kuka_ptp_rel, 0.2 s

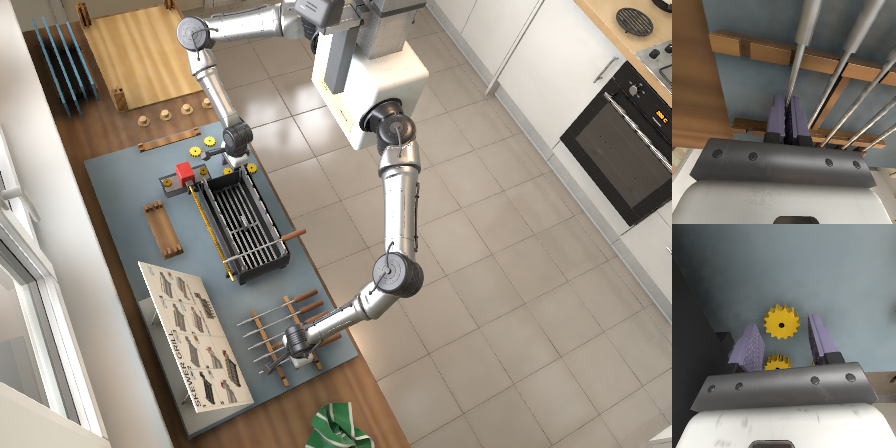R joints 74 29 -126 114 -134 60 -81, 366 -121 859, 14 1 -99, 10 -100 0, 56. L joints 74 65 -119 74 96 -46 8, 450 559 864, 0 0 -100, 0 -100 0, 5. Torso joints 465. Base. Camera 757 857 2454, -34 -35 -87, -87 46 16

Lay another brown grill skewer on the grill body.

R: PTP_REL {A1 1.65, A2 2.47, A3 0.78, A4 2.74, A5 2.11, A6 0.24, A7 0.60}
L: PTP_REL {A1 3.89, A2 1.79, A3 -1.10, A4 5.15, A5 -2.76, A6 -2.29, A7 4.02}
L: GRIP(0.0)
SET_torso({t1 1.0})
